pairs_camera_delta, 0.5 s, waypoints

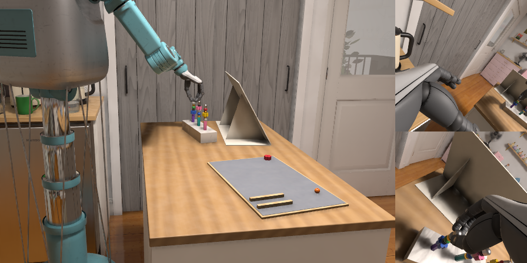R -20 -150 1695, -2 96 27, 99 -2 16, 5, tips 15 38 123, 23 59 125, 6 59 125. L -679 -326 1745, 84 47 -26, -36 12 -93, 96, tips 15 12 123, 21 -106 124, 4 -106 125. Base. Camera 463, 2 -96 -27

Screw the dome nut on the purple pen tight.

R: position x=+0 y=+0 z=-1 rotation rx=-0.5 ry=+40.0 rz=+11.3 grip=-5 thumb thumb_x=+1 thumb_y=+16 thumb_z=-6 index index_x=-1 index_y=-9 index_z=-3 middle middle_x=+0 middle_y=-8 middle_z=-3 | L: position x=+0 y=+0 z=+0 thumb thumb_x=+0 thumb_y=+0 thumb_z=+0
